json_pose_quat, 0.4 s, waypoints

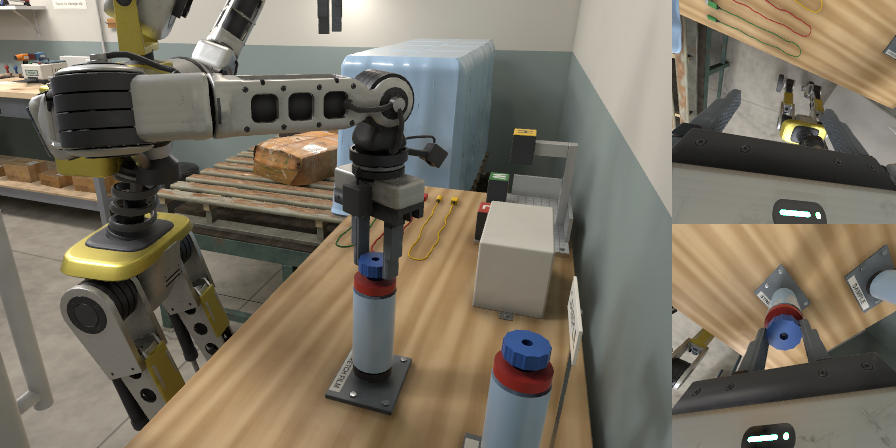R 505 -276 192, 0 0 -100, 80 -61 0, 42. L 339 218 464, 0 0 -100, 0 -100 0, 110. Base. Camera 577 -863 494, -19 90 -39, 98 20 0
{"right": {"position": [0.505, -0.276, 0.192], "rotation": [0.001, 0.896, 0.444, 0.000], "gripper": 0.042}, "left": {"position": [0.339, 0.218, 0.464], "rotation": [0.000, 1.000, 0.000, 0.000], "gripper": 0.110}, "base": [0.000, 0.000, 0.000]}

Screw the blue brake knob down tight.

{"right": {"position": [0.505, -0.275, 0.191], "rotation": [0.001, 0.641, 0.768, 0.001], "gripper": 0.054}}
